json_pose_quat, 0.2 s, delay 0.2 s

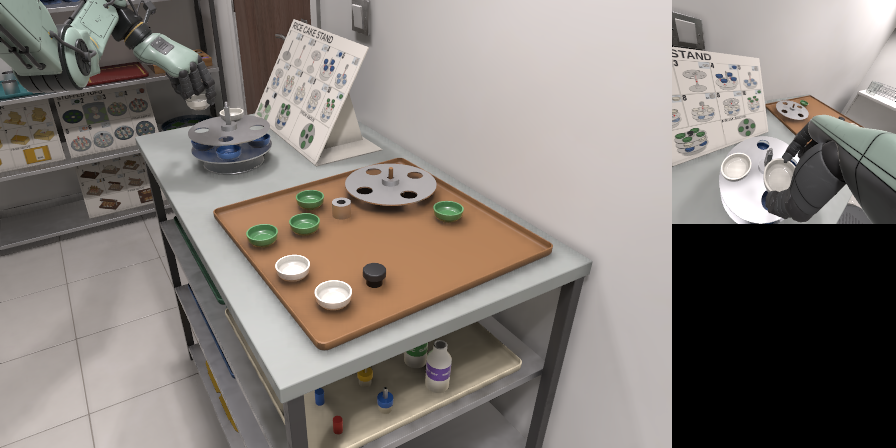R 629 394 175, 33 7 -94, 26 -97 2, 32, tips 19 21 149, 19 90 150, 8 53 76, -13 52 67. Base. Camera -34 -709 562, 61 61 -51, 69 -72 -3
{"arm": {"position": [0.629, 0.394, 0.175], "rotation": [0.014, -0.976, -0.131, -0.172], "gripper": 0.032, "thumb": [0.019, 0.021, 0.149], "index": [0.019, 0.090, 0.150], "middle": [0.008, 0.053, 0.076], "ring": [-0.013, 0.052, 0.067]}, "base": [0.000, 0.000, 0.000]}

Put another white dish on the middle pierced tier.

{"arm": {"position": [0.629, 0.402, 0.135], "rotation": [0.019, -0.976, -0.132, -0.173], "gripper": 0.017, "thumb": [0.020, 0.038, 0.146], "index": [0.022, 0.073, 0.147], "middle": [0.008, 0.053, 0.077], "ring": [-0.013, 0.051, 0.067]}}
